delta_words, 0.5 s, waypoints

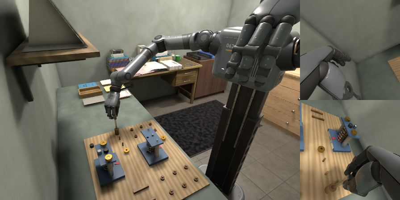R -193 531 775, 0 100 0, -29 0 -96, 10, tips 17 34 123, 25 60 125, 6 60 124, -13 40 61. L 191 88 296, 0 100 0, 76 -1 65, 96, tips 17 13 122, 29 -106 123, 6 -107 125, -18 -107 121. Base. Camera 674, 1 48 88, 100 -1 0

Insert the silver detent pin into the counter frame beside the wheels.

R right 52 up 70 near 43 close 10t502518494i499490496m500492497r500501496 L right 1 up 1 cw 1 B500500500
